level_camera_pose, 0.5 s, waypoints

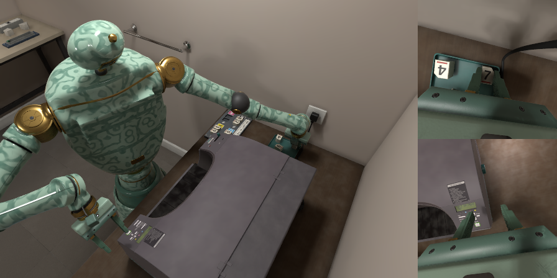R -292 772 305, 44 85 -29, -55 0 -83, 60. L 425 1010 884, 19 94 28, 84 -1 -55, 25. Base. Camera 1041, -1 74 67, 100 2 0
R427693326544585471445500417060 L606753471519594528584499445025 B500500500

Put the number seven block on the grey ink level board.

L603743473521594526580499439000
